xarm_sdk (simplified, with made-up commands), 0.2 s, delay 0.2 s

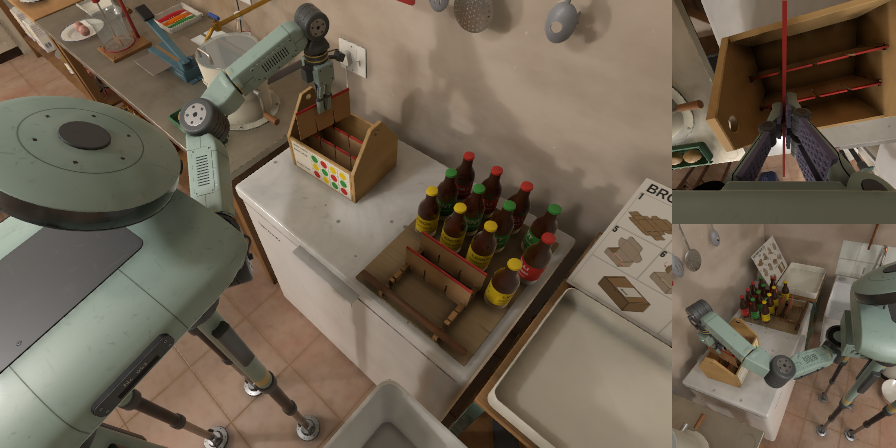R 773 126 213, 0 0 -100, -34 -94 0, 2. Base. Camera 42 -525 945, 44 40 -81, 58 -81 -8
arm.set_servo_cartesian([773.4, 126.3, 212.8, 179.9, -0.1, -20.0])
arm.set_gripper_position(12)
base.move(0.0, 0.0, 0.0)

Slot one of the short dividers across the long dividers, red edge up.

arm.set_servo_cartesian([773.6, 124.5, 201.5, 179.5, -0.3, -9.8])
arm.set_gripper_position(0)
